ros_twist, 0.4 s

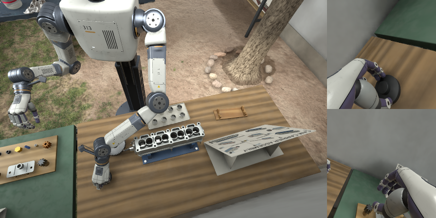R 467 -301 251, 45 19 -87, 88 6 47, 26, tips 16 26 125, 21 67 126, 4 67 125, -12 68 122, -27 70 110. L 649 -2 28, 0 0 -100, -99 12 0, 48, tips 15 -16 125, 24 -78 126, 6 -79 126, -9 -40 66, -21 -39 59. Base. Camera 738 308 950, -49 -3 -87, -7 100 1

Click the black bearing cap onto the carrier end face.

right_twist: {linear: {x: 0.000, y: 0.000, z: 0.000}, angular: {x: 0.00, y: 0.00, z: 0.00}}
right_gripper: {position: 0.026}
right_thumb: {thumb_x: 0.000, thumb_y: 0.000, thumb_z: 0.000}
right_index: {index_x: 0.000, index_y: 0.000, index_z: 0.000}
right_middle: {middle_x: 0.000, middle_y: 0.000, middle_z: 0.000}
right_ring: {ring_x: 0.000, ring_y: 0.000, ring_z: 0.000}
right_little: {little_x: 0.000, little_y: 0.000, little_z: 0.000}
left_twist: {linear: {x: 0.000, y: 0.000, z: 0.000}, angular: {x: 0.00, y: 0.00, z: 0.00}}
left_gripper: {position: 0.032}
left_thumb: {thumb_x: 0.000, thumb_y: -0.009, thumb_z: 0.000}
left_index: {index_x: 0.000, index_y: 0.016, index_z: 0.000}
left_middle: {middle_x: 0.000, middle_y: 0.012, middle_z: -0.001}
left_ring: {ring_x: 0.000, ring_y: 0.000, ring_z: 0.000}
left_little: {little_x: 0.000, little_y: 0.000, little_z: 0.000}
cmd_vel: {linear: {x: 0.000, y: 0.000}, angular: {z: 0.000}}
